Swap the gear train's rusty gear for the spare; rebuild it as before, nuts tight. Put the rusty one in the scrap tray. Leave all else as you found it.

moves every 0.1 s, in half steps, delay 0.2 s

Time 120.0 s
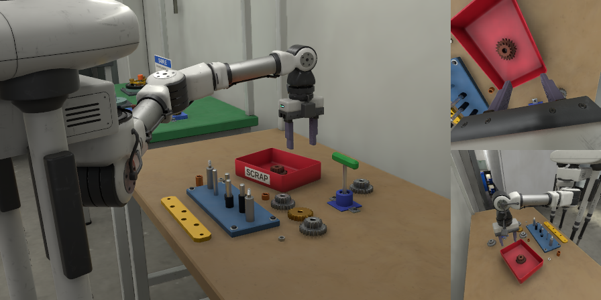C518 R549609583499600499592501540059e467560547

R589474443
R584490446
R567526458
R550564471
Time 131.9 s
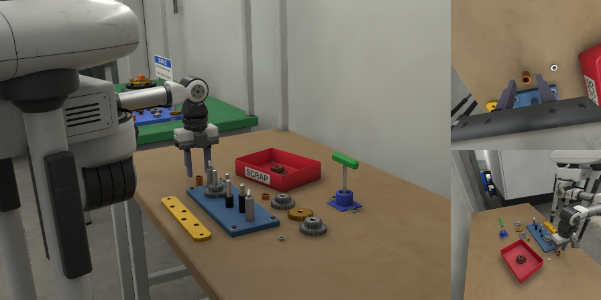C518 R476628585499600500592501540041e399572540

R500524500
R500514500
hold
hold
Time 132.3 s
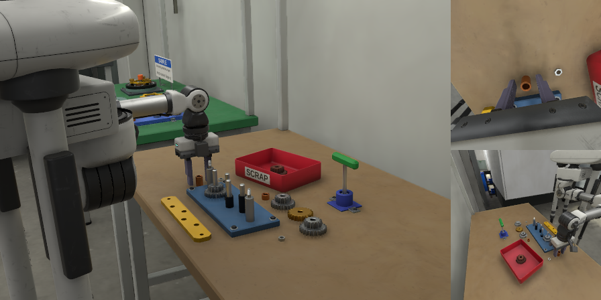C518 R476633585499600500591501541041e399574540

R500500500500500500468
hold
hold
hold
hold
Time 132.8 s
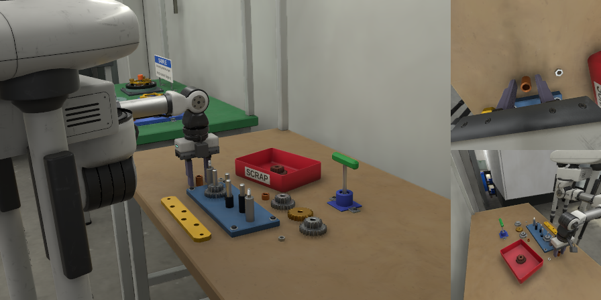C518 R476634585499600500591501541031e399575540

hold
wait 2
R500480500
R500456500
R501432498
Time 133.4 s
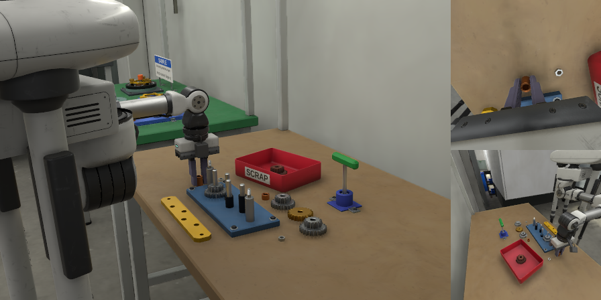C518 R476634585499600500591501541018e399575540

R501418498
R502410494
R507414485
R516440462
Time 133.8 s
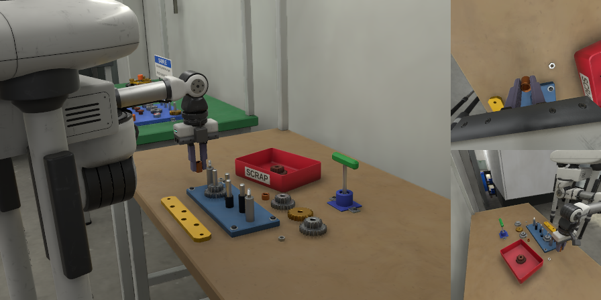C518 R477621585499600500591501541018e399568540

R526468439
R532486422
R537496412
R536504414
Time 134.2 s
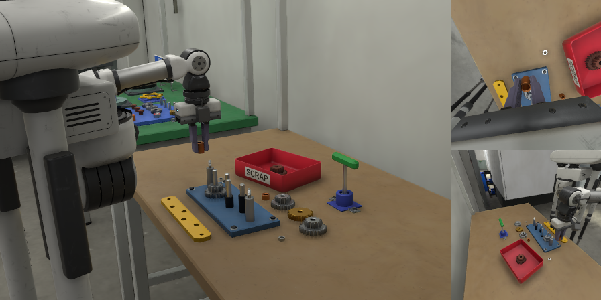C518 R480608578499600500591501541018e400561539

R532508426
R519516452
R511522476
R503516492
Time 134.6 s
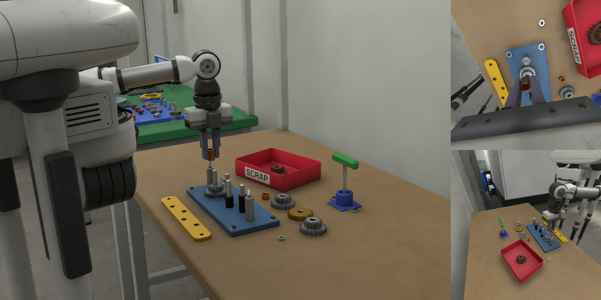C518 R486607562499600500591501541018e401559539

R501506498
hold
hold
R499504502
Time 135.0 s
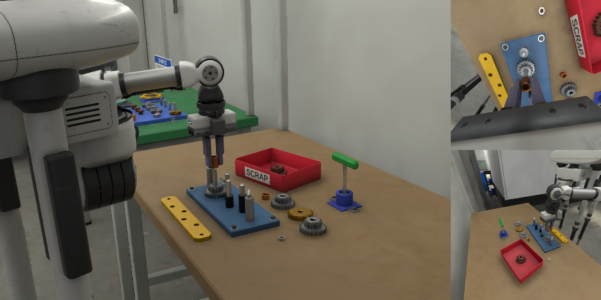C518 R489611557499600500591501541018e401560539

R499508502
R499512502
R499516502e498518503
R500526500e498520503
R500536500
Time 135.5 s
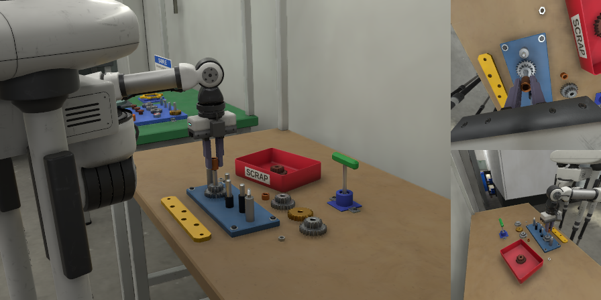C518 R489612557499600500591501541018e401561539

R500536500
R500528500
R499522502
R500518500
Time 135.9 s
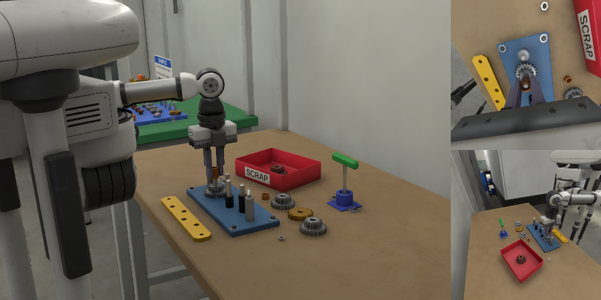C518 R489619557499600500591501541018e401565540

R500512500
hold
hold
R502502501500500500522
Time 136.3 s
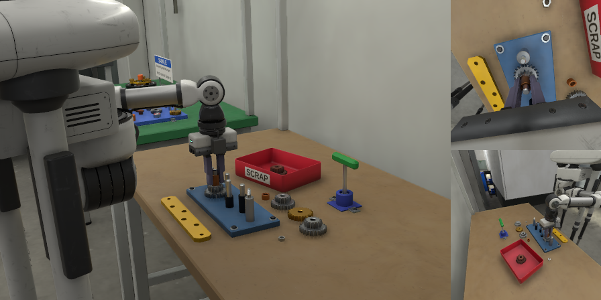C518 R489623557499600500591501541018e401567540

hold
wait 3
R500500500
hold
hold
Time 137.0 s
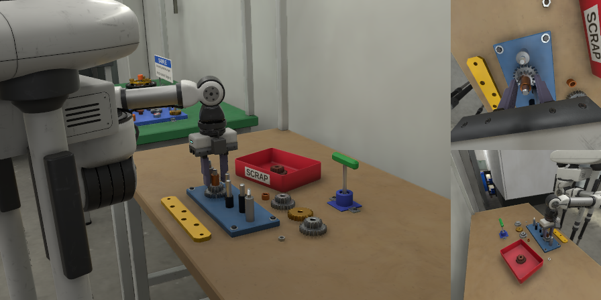C518 R489623557499600500591501541035e401567540

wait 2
R500486500
R500470500
R500452500
R503442500
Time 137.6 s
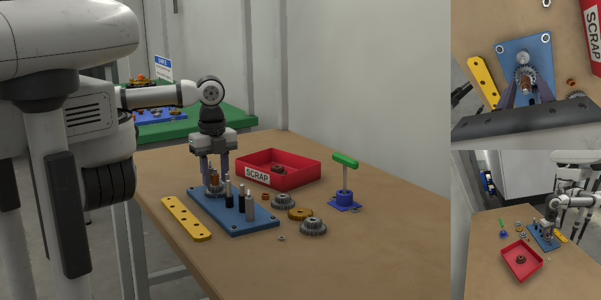C518 R489622557499600500591501541040e401567540

R518446493
R539460485498502499506
R567480476
R588494471500500500511
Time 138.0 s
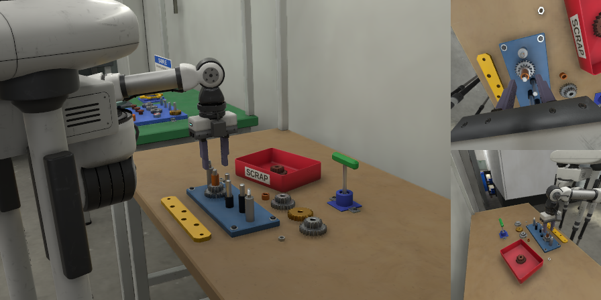C518 R490611557499600500591501541040e402561540

R598502467
R598504467500500500514
R594520469
R588538471500500500503
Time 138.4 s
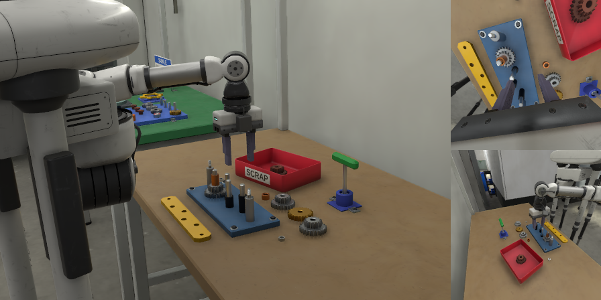C518 R507608551499600500591501540051e418558546

R571554476
R552562485
R530554490500500497500
R514538495
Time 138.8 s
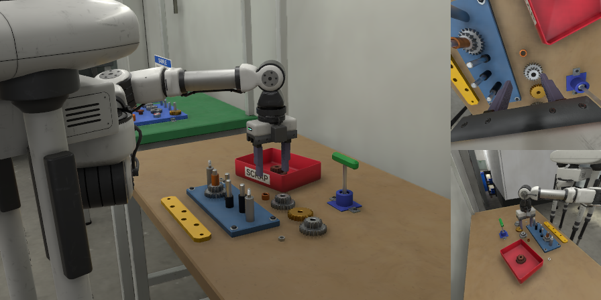C518 R525615546498600500592502540058e436560550

R503520500
R500506500
hold
hold
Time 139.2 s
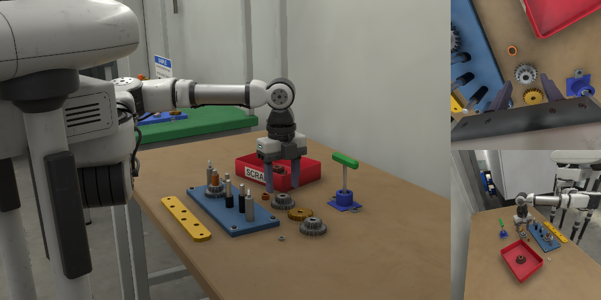C518 R529624544499600499592501540058e440564551

R500512500500486500500
R500526500500474500500
R501532498500478500500
R500530500500490500500
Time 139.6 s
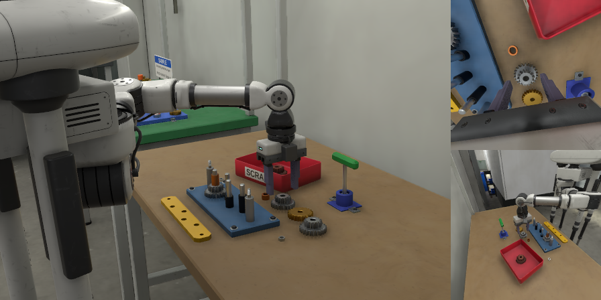C518 R529626544499600499589501546058e439564551

R500518500
hold
hold
R500500500500500500468
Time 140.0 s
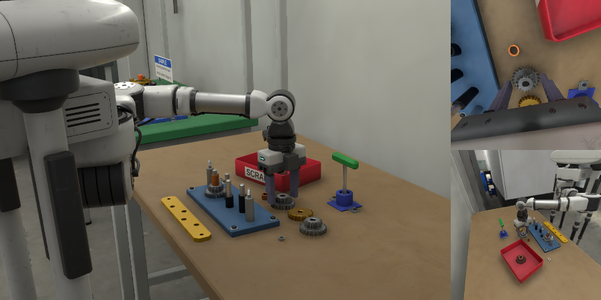C518 R529631544499600499585501553058e440567551

hold
hold
hold
hold
hold
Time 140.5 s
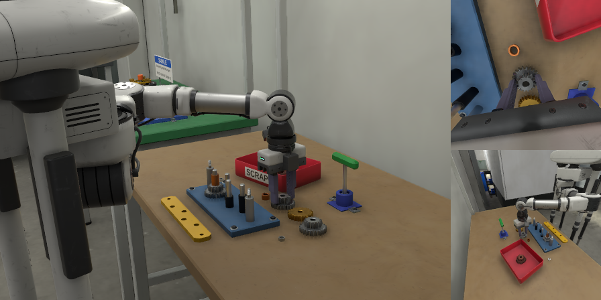C518 R529631544499600499585501553038e440567551

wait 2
R500480500
R498456499
R493426500
R483406502
R462402506
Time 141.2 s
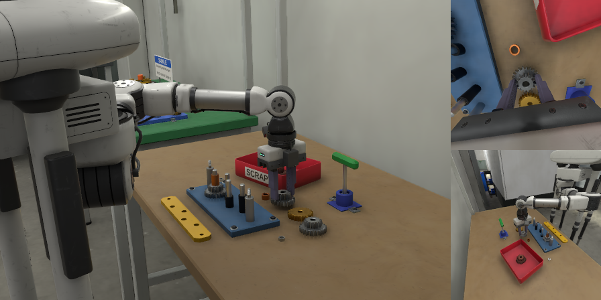C518 R529627544499600499585501553038e439565551

R440412509
R417442512500498500500
R401472517
R395492518
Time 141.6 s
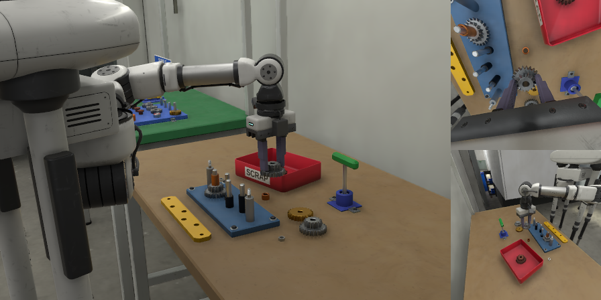C518 R522608545500600499585501553038e432556548

R404502517
R434516510500498503500
R465524506
R488518503
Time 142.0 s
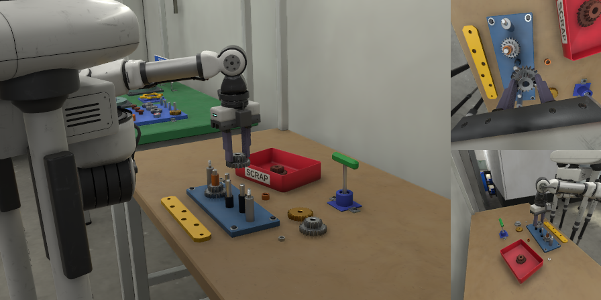C518 R501605548500600499585500553038e411556543

hold
hold
hold
R500502500500498500500
